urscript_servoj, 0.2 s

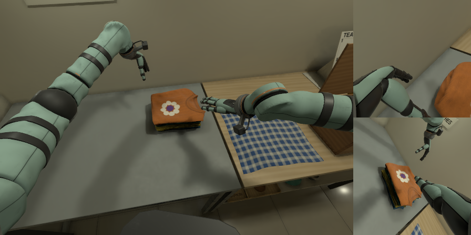R joints 75 60 -75 119 69 -57 61, 465 -72 171, 5 5 -100, 74 67 7, 24, tips 47 87 62, 22 120 81, 4 128 86. L joints 68 36 -30 55 81 -93 61, 667 236 186, -19 -28 -94, -96 -15 24, 81, tips 13 10 103, 18 -88 105, 4 -89 105. Torso joints 275. Base. Head 8 46. Camera 119 21 597, 62 9 -78, 14 -99 -1
servoj([1.3171, 1.0476, -1.3112, 2.0803, 1.2069, -0.9934, 1.0671]) # right
rq_move(178) # right
set_thumb([0.047, 0.087, 0.062]) # right
set_index([0.022, 0.120, 0.081]) # right
set_middle([0.004, 0.128, 0.086]) # right
servoj([1.1881, 0.6308, -0.5160, 0.9596, 1.4175, -1.6267, 1.0727]) # left
rq_move(0) # left
set_thumb([0.013, 0.010, 0.103]) # left
set_index([0.018, -0.088, 0.105]) # left
set_middle([0.004, -0.089, 0.105]) # left
set_torso([0.275])
set_base([0.000, 0.000, 0.0000])
set_head([0.1395, 0.8033])

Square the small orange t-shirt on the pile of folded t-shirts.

servoj([1.3075, 1.0630, -1.3095, 2.0751, 1.2109, -0.9697, 1.0417]) # right
set_thumb([0.046, 0.087, 0.062]) # right
set_middle([0.004, 0.129, 0.085]) # right
servoj([1.2016, 0.6173, -0.5234, 0.9412, 1.4092, -1.6253, 1.0733]) # left
set_thumb([0.012, 0.010, 0.103]) # left
set_index([0.018, -0.090, 0.105]) # left
set_middle([0.004, -0.090, 0.105]) # left
set_base([0.011, -0.034, 0.0002])
set_head([0.1377, 0.8033])
